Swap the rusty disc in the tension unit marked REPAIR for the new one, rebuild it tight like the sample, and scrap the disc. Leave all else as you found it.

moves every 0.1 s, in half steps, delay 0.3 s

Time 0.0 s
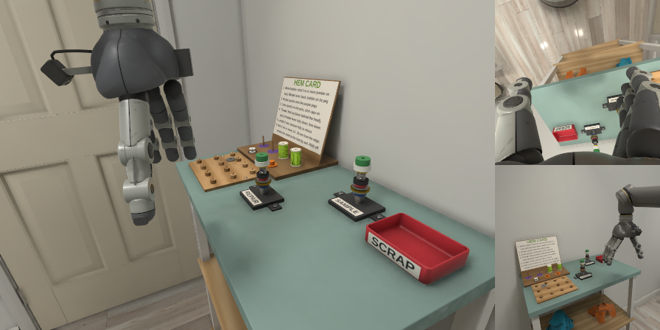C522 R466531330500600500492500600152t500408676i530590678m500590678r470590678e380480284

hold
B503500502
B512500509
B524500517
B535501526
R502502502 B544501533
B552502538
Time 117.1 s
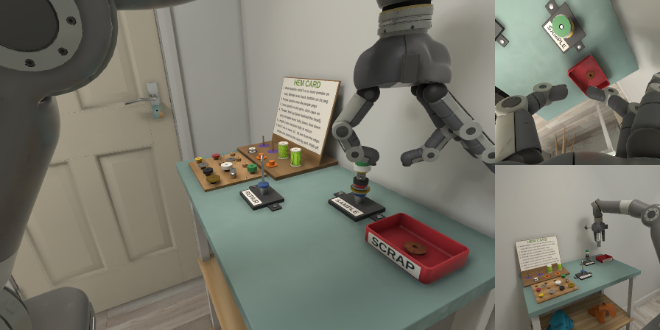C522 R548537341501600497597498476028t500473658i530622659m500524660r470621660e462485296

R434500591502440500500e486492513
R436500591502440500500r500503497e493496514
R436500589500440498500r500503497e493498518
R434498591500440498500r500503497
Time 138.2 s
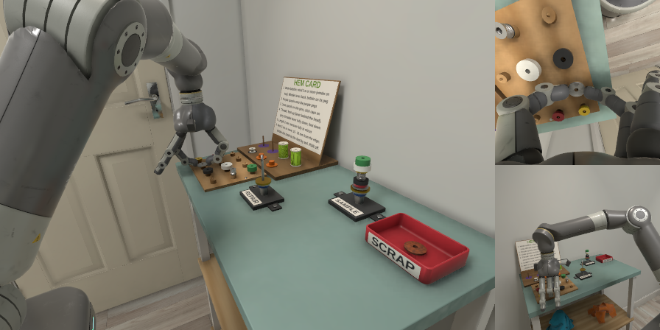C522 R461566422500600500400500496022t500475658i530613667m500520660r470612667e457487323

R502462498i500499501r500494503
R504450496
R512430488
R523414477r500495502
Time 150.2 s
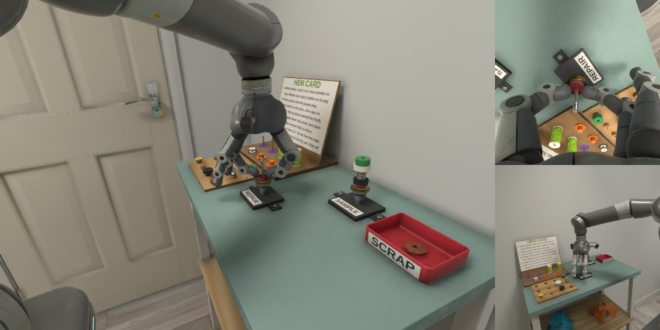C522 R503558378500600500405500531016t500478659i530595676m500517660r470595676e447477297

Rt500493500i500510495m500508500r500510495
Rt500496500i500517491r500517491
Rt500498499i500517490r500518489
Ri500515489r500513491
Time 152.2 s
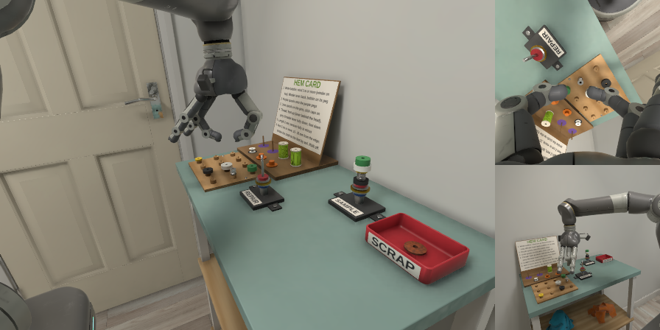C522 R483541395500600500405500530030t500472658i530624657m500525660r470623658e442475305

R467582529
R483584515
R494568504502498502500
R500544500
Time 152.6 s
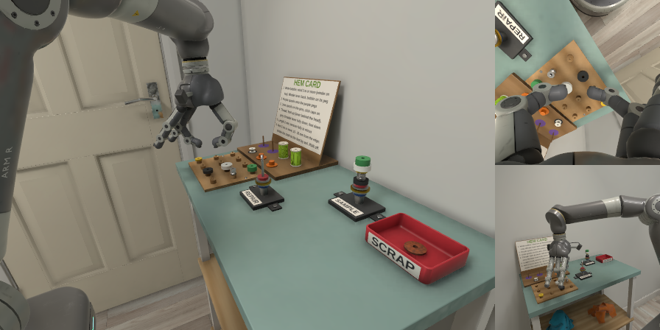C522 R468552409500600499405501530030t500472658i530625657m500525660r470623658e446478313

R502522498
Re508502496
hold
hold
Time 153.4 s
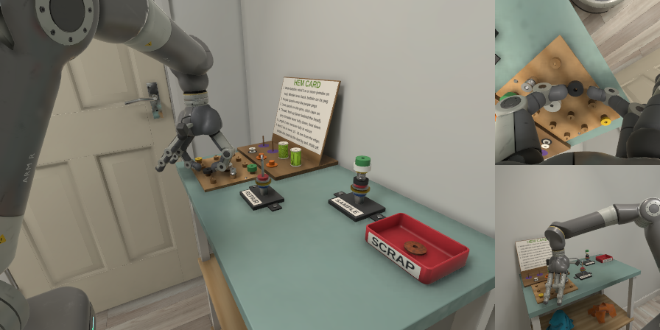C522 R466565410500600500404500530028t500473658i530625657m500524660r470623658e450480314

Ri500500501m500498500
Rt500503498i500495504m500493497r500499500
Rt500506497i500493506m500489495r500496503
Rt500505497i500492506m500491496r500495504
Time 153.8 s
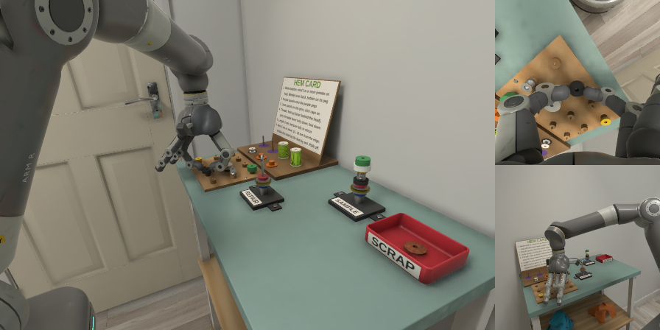C522 R466565410500600500404500530020t500476658i530625657m500519659r470622660e450480314

Rt500506497i500492506m500490496r500497502
R500496500t500507497i500492506m500489496r500499501
R500490500t500508497i500492505m500488495r500499500
R500480500t500509496i500492505m500487494
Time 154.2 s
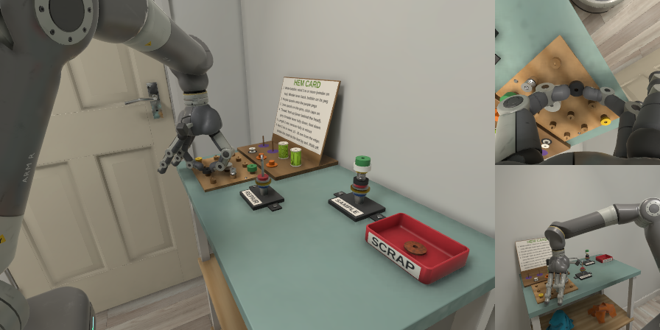C522 R466565410500600500404500530019t500476658i530616664m500519659r470612667e450480314

R500472500i500492505m500486493r500499500
R502464500t500510495i500492505r500493504
R504454496i500492504m500485492r500492505
R512430490i500494503r500492505
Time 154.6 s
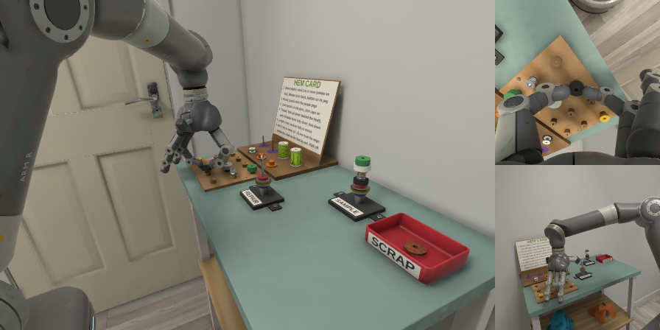C522 R466561410500600500404500529019t500476658i530606671m500518660r470611668e448479313

R523412479i500495502r500492504
R542416460
R560434446
R573458437i500498501r500496502
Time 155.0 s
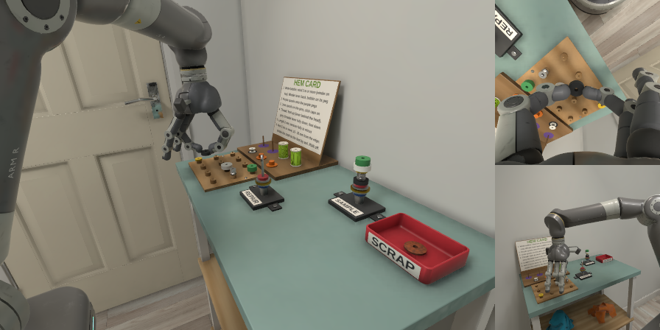C522 R469547407500600501404500529019t500476658i530598675m500518660r470601674e444477311

R579480431e501498470
R581494429e503498470
R581500427e503498474
R575506433e507500476
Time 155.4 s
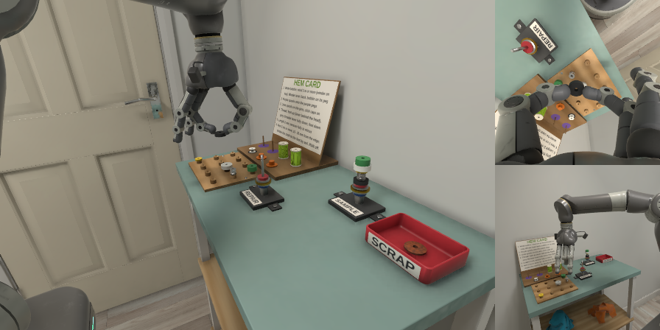C522 R484537394500600501404499529019t500476658i530595676m500518660r470596676e442475305

R566514443e511504480
R541528464e507504486
R515536485e504502492
R502524496
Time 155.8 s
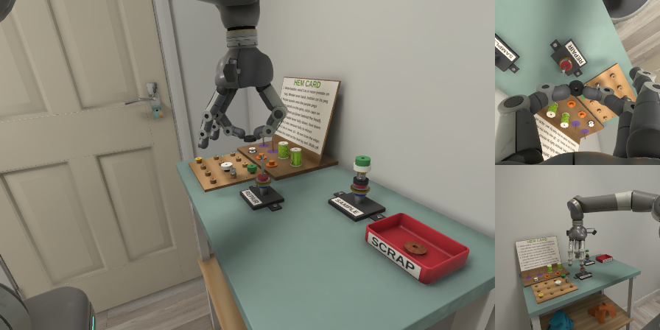C522 R501538380499600501404499529019t500476658i530595676m500518660r470595676e443475299

R500508500
hold
R500500500
hold
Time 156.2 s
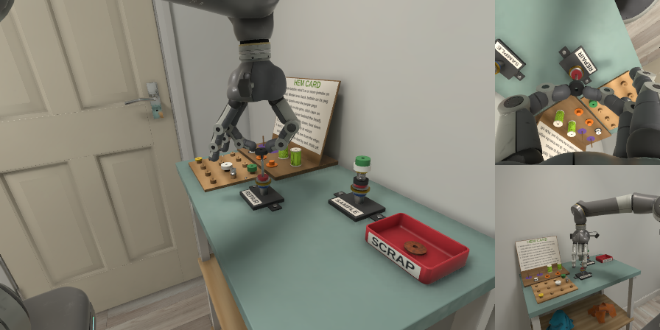C522 R503543378500600500404499529019t500476658i530595676m500518660r470595676e444475298

R500506500
R500512500
R500518498
R500522498
R500538500
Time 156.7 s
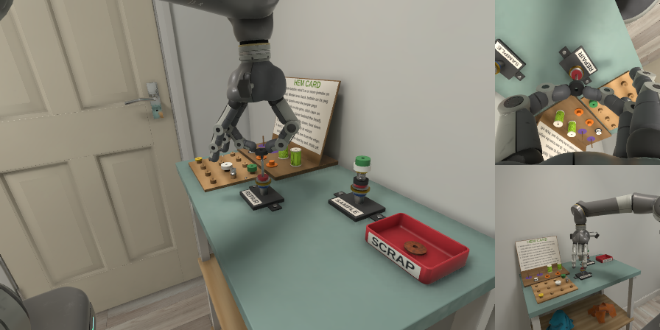C522 R503543378500600500404500530019t500476658i530595676m500518660r470595676e444475298

R500552500
R500544500
R500526500
R500512500
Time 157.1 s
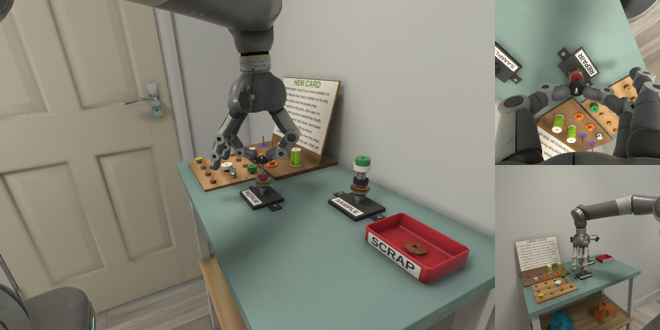C522 R503551378500600500404500530019t500476658i530595676m500518660r470595676e445476298

hold
hold
hold
Rt500505498m500492497
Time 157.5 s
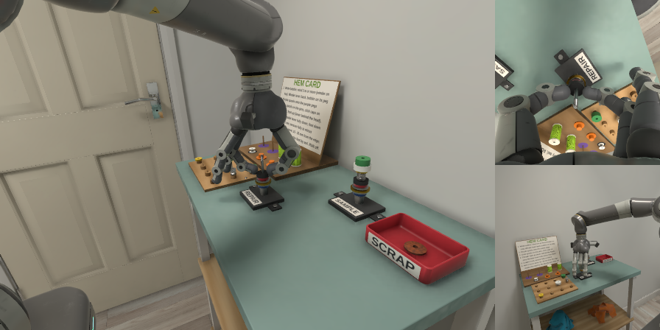C522 R503556378500600500404500530019t500476658i530595676m500518660r470595676e446476298

Rt500500499m500499500
Rt500498500m500502500
Rt500497500m500503500
Rt500498500i500502499r500502499
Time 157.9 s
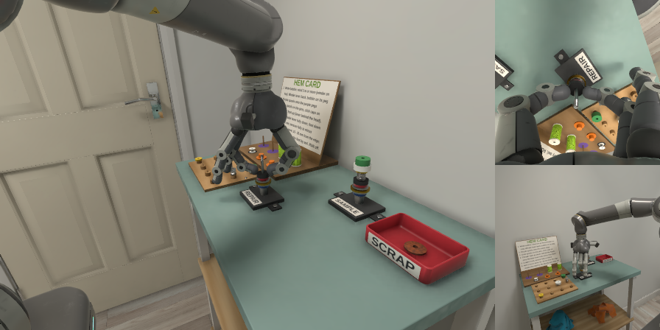C522 R503556378500600500404500530019t500476658i530595676m500518660r470595676e446476297

Rt500501500i500515492m500502500r500515492
R500488500t500501500i500520489r500522487
R500466500i500520488r500521486
R498444502t500501500i500515489r500514489
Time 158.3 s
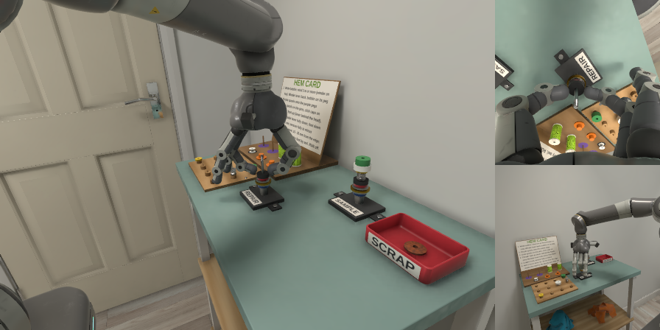C522 R503556378500600500404500530023t500474658i530599674m500521660r470599674e446476297

R494428506500496500500i500510492r500509493
R485438521500488500500r500506495
R468468543498478500500i500505496
R454492562498468500500
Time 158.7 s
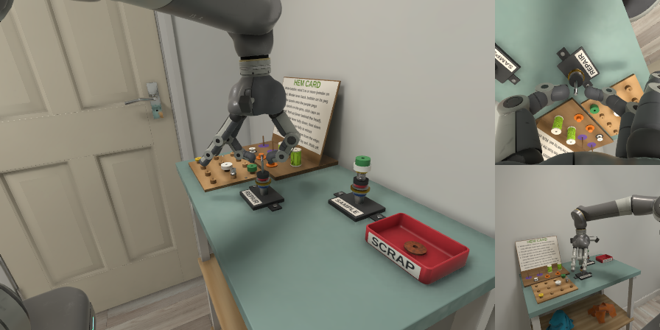C522 R502545378500600501404500528022t500476658i530620661m500521660r470622660e443475298

R451502568500464500500r500503497e525512525
R451514568500464500500i500502498e529514525
R451534568500464500500e531516529
R458560558500470500500e529518523
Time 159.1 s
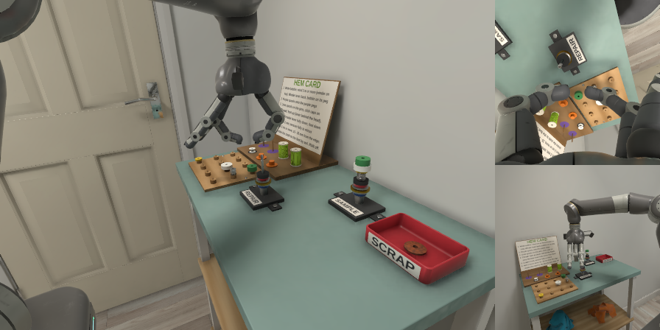C522 R493541390500600500400500507022t500476658i530623659m500521660r470621660e447477303

R473586535502480500500i500503497
R489588514r500504496
R496568504502498500500
R500540500
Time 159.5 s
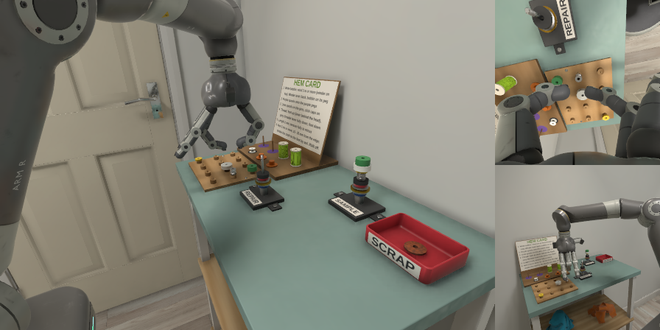C522 R485554402500600499401500484022t500476658i530623659m500521660r470622660e454481309

Rr500503497
R500502498
hold
R500500500
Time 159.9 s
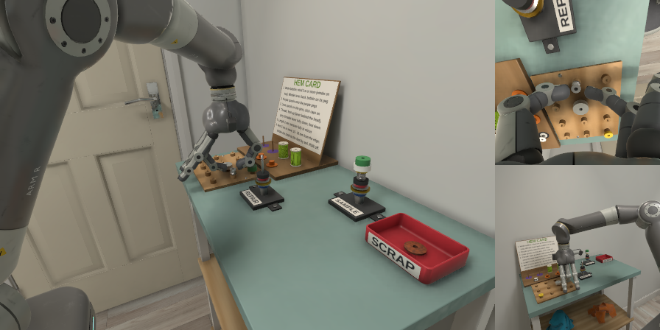C522 R484564403501600500401500483022t500476658i530622659m500521660r470622660e456482309

Rt500505500i500502498m500495500
hold
Rt500505500m500495500
Rt500504500m500495500
Rt500503500m500495500
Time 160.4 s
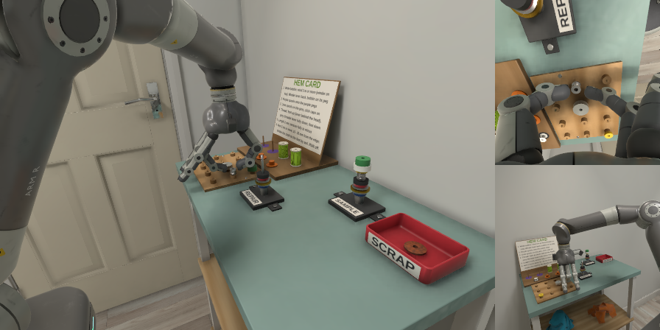C522 R484564403500600500401500484018t500478658i530622659m500519660r470621660e456482309

Rt500504500m500495500
Rt500499499m500499499
Rt500502498i500502498m500495497r500502498
R500500500i500499500r500500499
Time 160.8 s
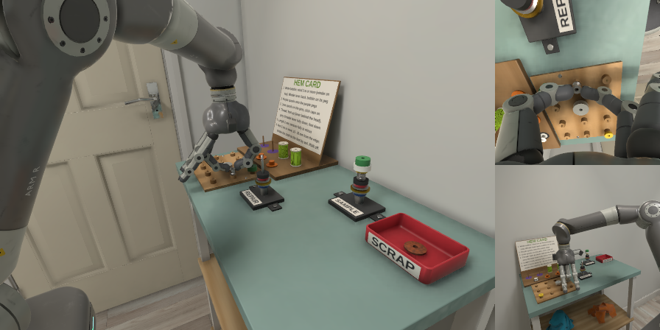C522 R484563403500600500401500484008t500482658i530621660m500514661r470621660e456482309

R500494500t500503499i500499501m500495498r500499501
R500486500t500504498i500499501m500494497r500499500
R500478500t500505498i500499500m500493497r500499500
R500468500t500505497i500498501r500498501
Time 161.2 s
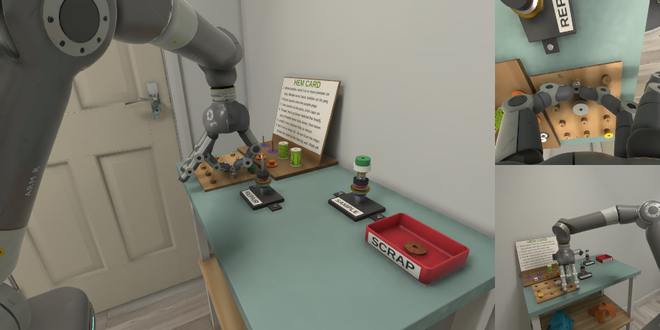C522 R484563403500600500401500484007t500482658i530618663m500513660r470618663e456482309

R500460500t500506497i500497502m500492496r500492505
R502442498i500493505m500490495
R506418494t500507497i500492505r500493505
R515408479t500507496i500493505m500489494r500494504
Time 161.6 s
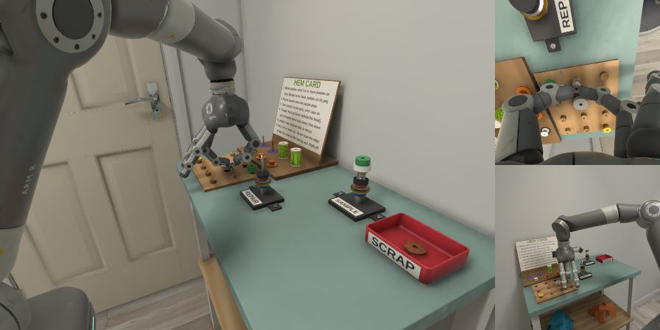C522 R484558403500600500401500484007t500482658i530616664m500513660r470616664e454481309

R528418459t500508496i500493504m500488494r500494504
R545444436t500509495i500494504m500487493r500493504e487490471
R557472422
R561494419i500495502m500486492r500494503
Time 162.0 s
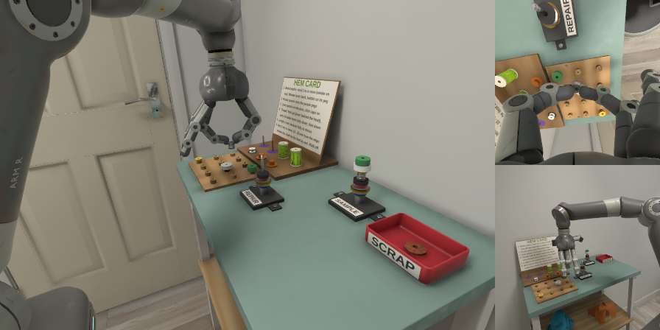C522 R487540400501600500401501483007t500482658i530608670m500513660r470607670e449478307

R553508426
R540522446t500510494i500496502m500485491r500495502
R519534473i500495502r500496502
R506532492
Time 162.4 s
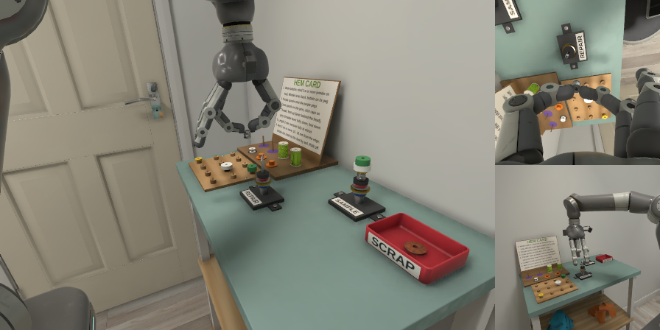C522 R499535383500600501401501483007t500482658i530601673m500513660r470600674e445476299

R502516498
hold
hold
hold
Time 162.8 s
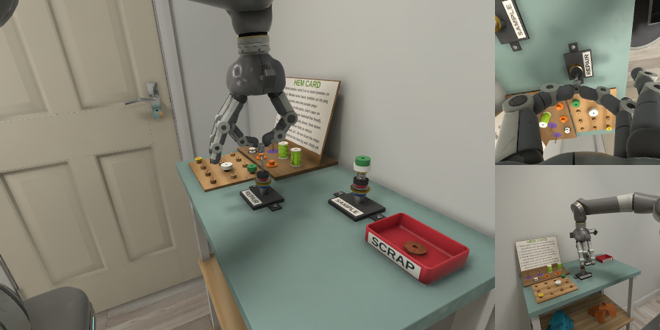C522 R502541378500600500401500483007t500482658i530596675m500513660r470596676e445476297

R498504500
R498512500
R500516500
R500520500
R500532500
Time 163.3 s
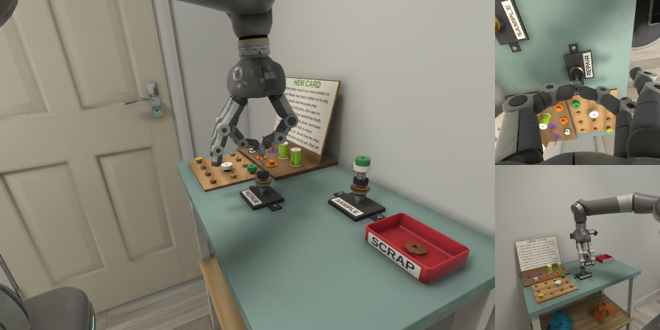C522 R502542378500600500401500484007t500482658i530595676m500513660r470595676e445476297

R500542500
R500536500
R500522500
R500510500
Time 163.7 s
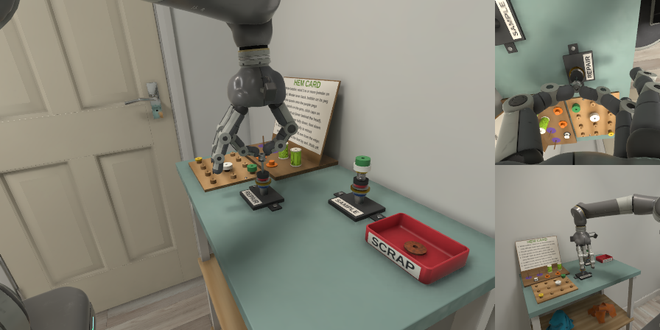C522 R503548378501600500401500484007t500482658i530595676m500513660r470595676e446476296

R500504500
hold
hold
Rt500508496m500489494r500499500
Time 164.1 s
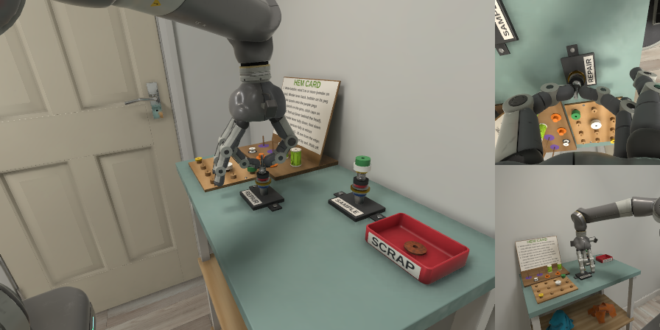C522 R503552378500600500401500484007t500482658i530595676m500513660r470595676e447477296

Rt500503498m500496498r500499500
Rt500499500m500501500r500501500
Rt500498500m500502500r500501500
Rt500496500m500504500
Rt500492500i500510495m500509500r500509495
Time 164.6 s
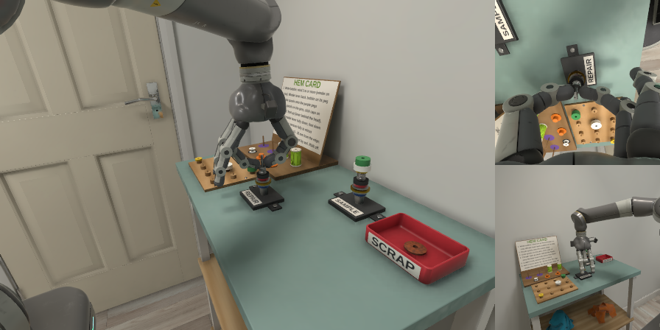C522 R503552378500600500401500484007t500482658i530595676m500513660r470595676e447477296

Rt500494500i500519489r500517491
Ri500520488r500517490
Ri500517489r500516489
Ri500512491r500512491
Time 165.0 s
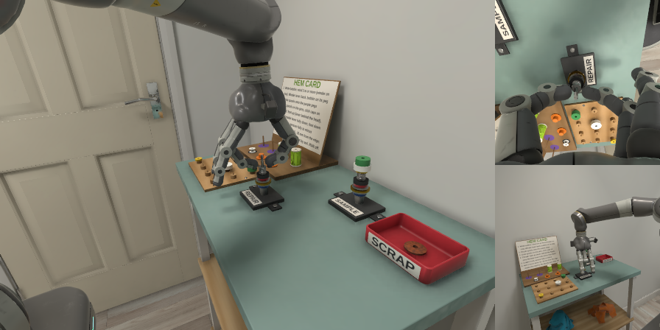C522 R503552378500600500401500484021t500476658i530604671m500520660r470604672e447477296

R500496500i500507494r500510492
R500480500i500504496
R498464502r500502498
R488458512i500502499r500502498
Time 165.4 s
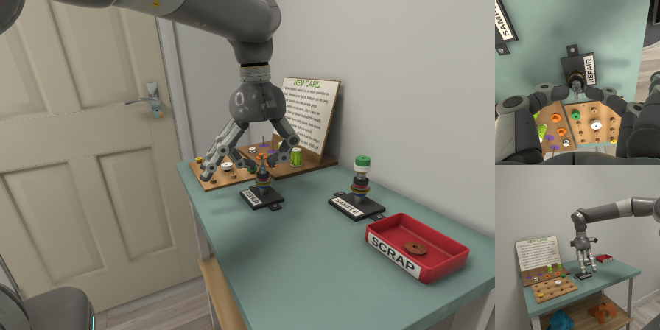C522 R503552378500600500401500484024t500475658i530622659m500522660r470622659e447477296

R477462529e504502512
R458476552500502500500r500503497
R443492570
R433500581500502502500
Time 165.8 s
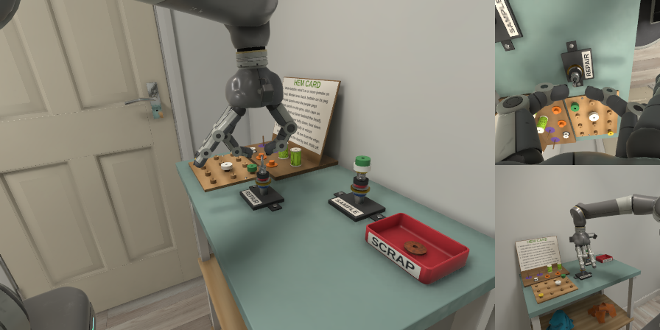C522 R501545380501600500401501484024t500475658i530625656m500522660r470622659e446476297

R433500581500504500500r500504496
R433500581
R433500581500502500500
R435502581
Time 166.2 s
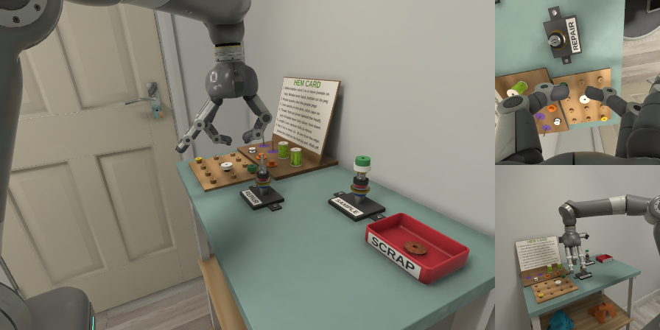C522 R488543395500600500401500485024t500475658i530625657m500522660r470622660e448477304

R435502581502502500500
R433504581502502500500
R435512577502502500500e509526564
R441534570502502500500e512530558
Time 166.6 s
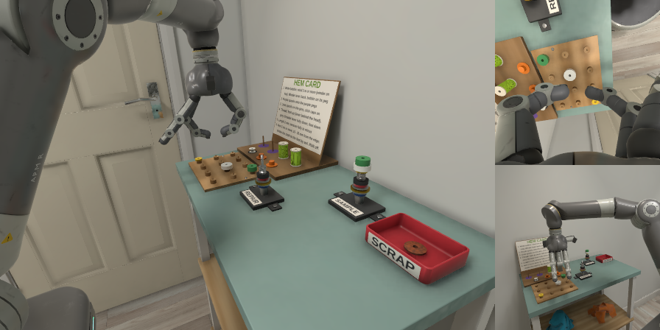C522 R472543415500600499401500488024t500475658i530625657m500522660r470622659e451482320

R450556560
R468578541502502502500
R483588521
R494572506
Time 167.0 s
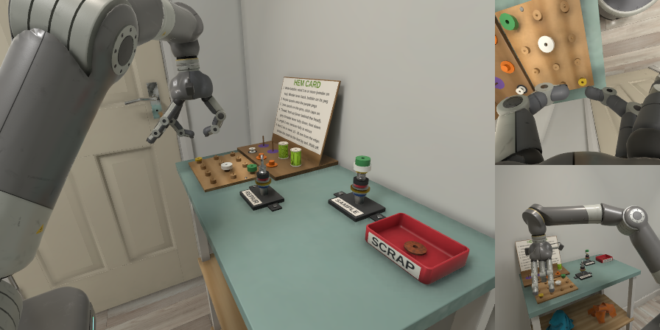C522 R458550431501600499401500489024t500475658i530625657m500522660r470622659e453488333

R500546500
R502522498
hold
hold
